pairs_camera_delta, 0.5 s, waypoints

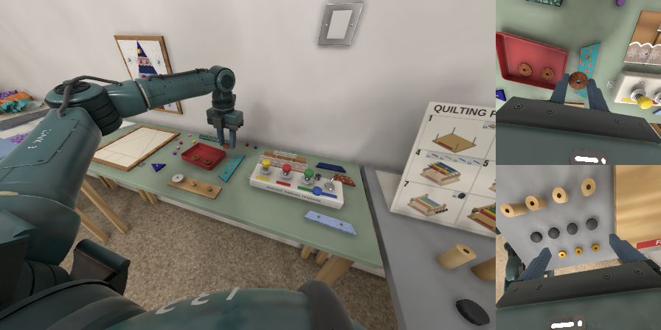R 545 195 179, 0 77 64, 94 22 -27, 110. L -73 -76 589, 0 77 64, 89 29 -35, 35. Base. Head 21 40. Camera 406, 0 -77 -64

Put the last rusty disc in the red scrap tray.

R: position x=+0 y=+0 z=+0 | L: position x=-87 y=-7 z=+51 rotation rx=+0.4 ry=+1.3 rz=+1.6 grip=-9 | base forward=+0 left=+0 turn_left=+0.0
